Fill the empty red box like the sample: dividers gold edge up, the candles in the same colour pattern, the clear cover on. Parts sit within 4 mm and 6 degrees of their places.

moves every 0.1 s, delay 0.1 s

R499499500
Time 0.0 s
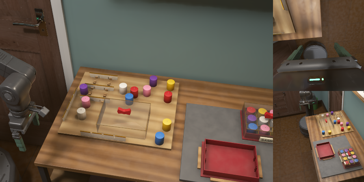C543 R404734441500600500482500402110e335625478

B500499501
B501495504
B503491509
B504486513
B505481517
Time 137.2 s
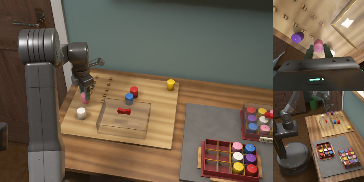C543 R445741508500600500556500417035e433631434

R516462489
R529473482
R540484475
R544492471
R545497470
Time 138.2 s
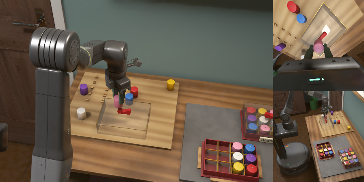C543 R489731480500600500556500417035e451619414

R545499471
R545499471
R544499470
R544499470
R544499471
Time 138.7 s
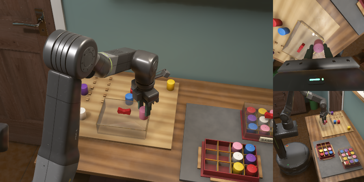C543 R514731464500600500556500417035e461619409

R544499471
R544499471
R544499471
R544498471
R544499471
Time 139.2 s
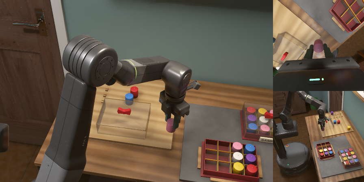C543 R537730450500600500556500417035e473621405

R544499471
R543499471
R543498471
R544499471
R544501471
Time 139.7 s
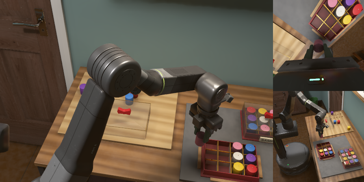C543 R562730434500600500556500417035e488626402

R541508472
R536516475
R526523483
R515525490
R506520495
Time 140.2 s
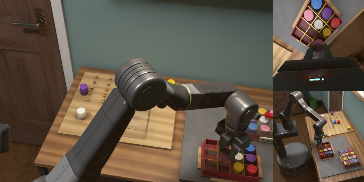C543 R580740423500600500556500417035e502636400

R501512498
R499505500
hold
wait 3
R498499499
R497499500
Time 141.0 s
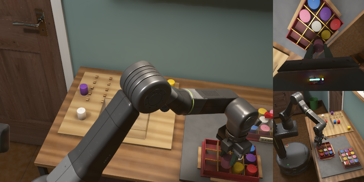C543 R580744422500600500556500417035e503637401

hold
hold
hold
R499505499
R499512499
R500518499
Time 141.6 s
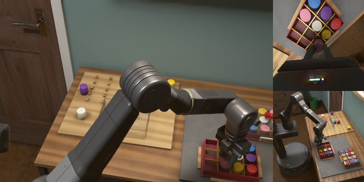C543 R580747422500600500556500417035e504638401

R500520499
R499516500
R498509500500500500510
R498504499500500500509
hold
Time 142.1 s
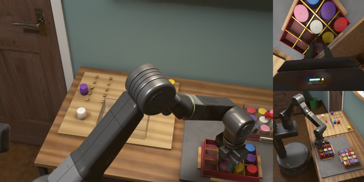C543 R580754422500600500556500417035e507641403

hold
hold
hold
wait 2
R499492500
R498485501
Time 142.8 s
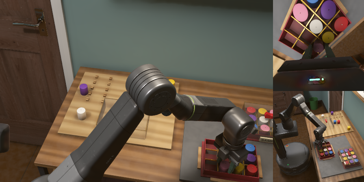C543 R580753422500600500556500417044e506641403

R491481504
R481481508
R468485515
R458491520500500500507
R453496522
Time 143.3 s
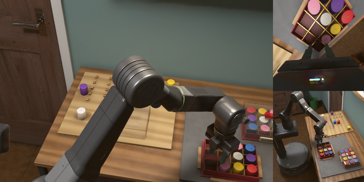C543 R564745430500600500556500417044e496632403

R452498523
R451498523
R451498523
R452498523
R452499523
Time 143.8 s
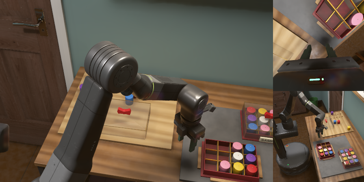C543 R540744442500600500556499417051e480625407

R452499523
R452498523
R452498523
R452498523
R452498523
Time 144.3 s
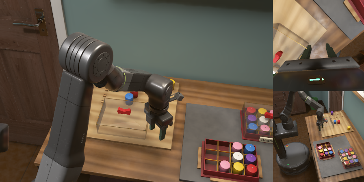C543 R511744457500600499556499417051e465621410

R452498523
R452499523
R452499522
R452498522
R452498523
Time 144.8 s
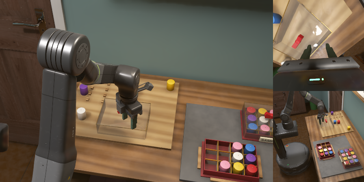C543 R485743470500600499556499417051e452619413

R452498523
R452499523
R453499523
R453499522
R453499522
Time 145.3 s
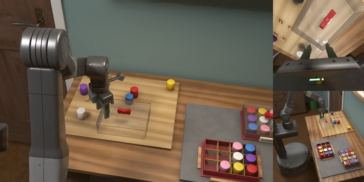C543 R461743482500600499556499417051e440620418

R455501521
R463504518
R472507514
R483508508
R491507503
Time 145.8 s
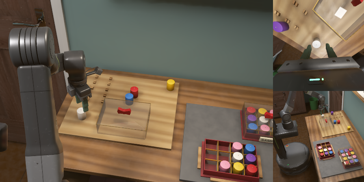C543 R442746491500600499556499417051e432624424

R497504500
hold
hold
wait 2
R501499499
R502500499
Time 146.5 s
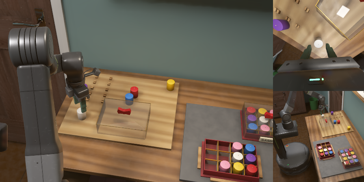C543 R442747491500600500556500417051e432624425

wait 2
R500499499
hold
R500502499
R500506499
R499511499
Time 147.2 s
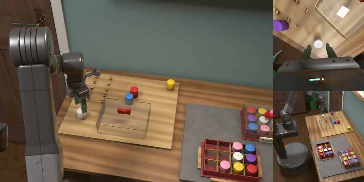C543 R442749491500600500556500417051e432625426

R500514499
R500514499
R500510499
R500506498
hold
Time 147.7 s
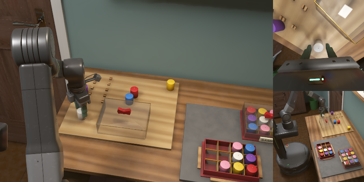C543 R442755491500600500556500417051e431628430

hold
R500499499501500500475
hold
hold
hold
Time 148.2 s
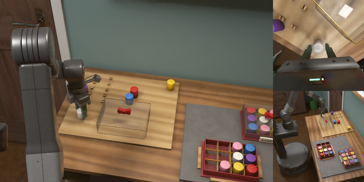C543 R442755491500600500556500417035e431628429

hold
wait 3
R500493499
R500484499
R500470500
R502459499
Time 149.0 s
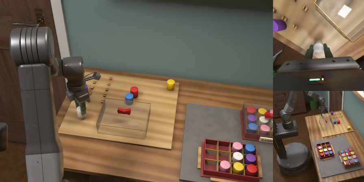C543 R442748491500600501556500417035e432625425

R507457496
R515461493
R529473488
R541484483
R548493480
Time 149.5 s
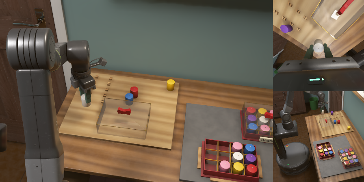C543 R457731485500600501556501417035e437618413

R549499479
R549502479
R549502479
R550501479
R550501479
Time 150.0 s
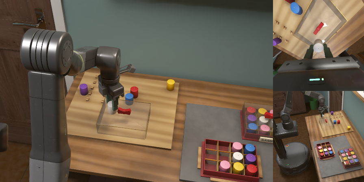C543 R484732473499600501556501417035e448616409

R549501479
R549501479
R549502479
R548502479
R548502479
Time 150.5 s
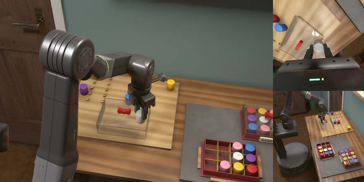C543 R509733463499600501556501417035e460618408

R549501480
R549502480
R548501479
R548501479
R548501479
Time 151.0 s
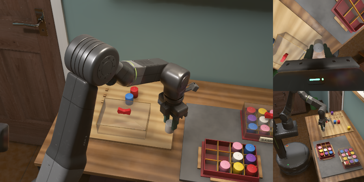C543 R537734452499600501556501417035e475623408

R548502479
R548501480
R548501480
R548502480
R547504479
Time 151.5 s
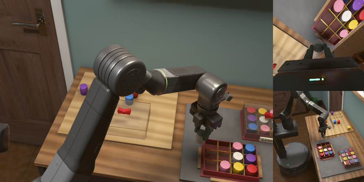C543 R567736440499600501556501417035e491631407

R544506481
R536511485
R525515489
R513514493
R505510496
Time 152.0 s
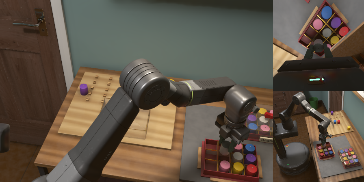C543 R582743433500600500556501417035e504640406

R500504499
hold
hold
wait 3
R498499500
hold
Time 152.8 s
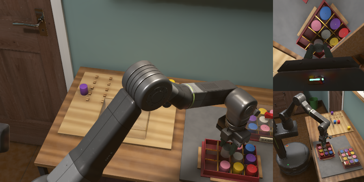C543 R582744434500600500556500417035e505641406

hold
hold
R499506500
R499513500
R499518499
R499519499
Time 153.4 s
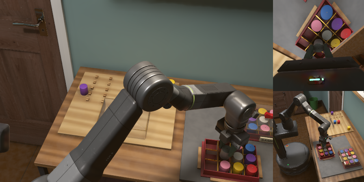C543 R582749434500600500556500417035e506643408

R499515499
R499509499500500500510
R499503499500500500508
hold
hold
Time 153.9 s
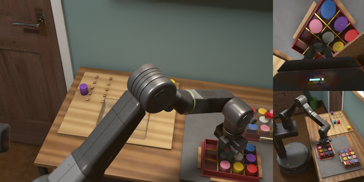C543 R582754434500600500556500417043e508645408

hold
R499499500
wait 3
R499492499
R498485501
R495480509500499499500
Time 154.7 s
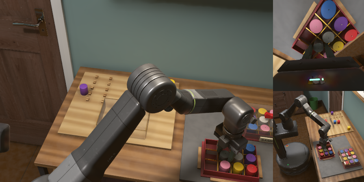C543 R582752434500600500556500417043e507644408

R491481519
R485486533500499499500
R481492545501498499507
R479496549501498499500
R479498549501498499500
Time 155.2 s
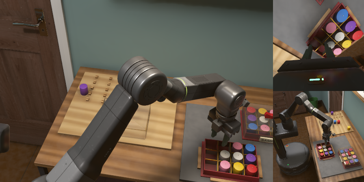C543 R574745454502600501559500419050e500642416

R479498550501498499500
R479498550502498499500
R479498550502498498500
R479498549
R478499549501498499500
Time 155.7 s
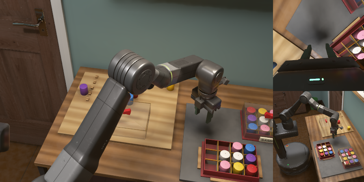C543 R564744479504600503561500421050e493647429

R479499549501498499500
R479498550502498499500
R479498550502498499500
R479498549501498498500
R479498549501498498500
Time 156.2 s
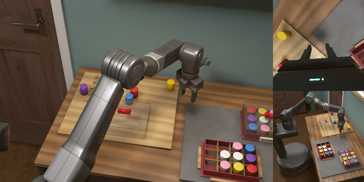C543 R552744507506600504564500423050e487657443

R479499549502498499500
R480500547
R482502540501499499500
R486504532501498499500
R491505520
